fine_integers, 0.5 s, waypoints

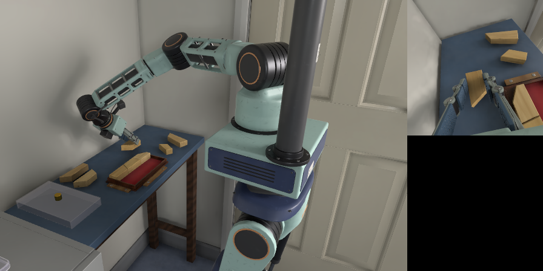R 618 -143 61, 7 -70 -71, -100 -9 0, 38. Base. Camera -212 723 625, 44 -79 -42, -87 -50 2
61759,-14288,6079,18511,-16916,7689,3841,0,0,0

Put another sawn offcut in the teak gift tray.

52199,-11718,9079,18529,-16884,7606,2765,15,-1,0
